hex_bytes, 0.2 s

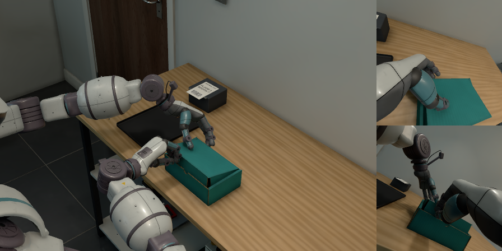R -54 1048 1219, 54 70 46, 54 -71 45, 0, tips 21 49 153, 30 64 154, 6 63 154. L 41 1058 1310, 31 60 -74, -71 -37 -60, 80, tips 23 -8 153, 29 -108 155, 6 -108 155. Base. Camera 1153, 0 60 80, 100 0 0

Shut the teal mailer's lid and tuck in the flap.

8027FD7FC800800800FFF8008008008008008008008008007FF8048028008008005337F07FE802800800800800800800800800800
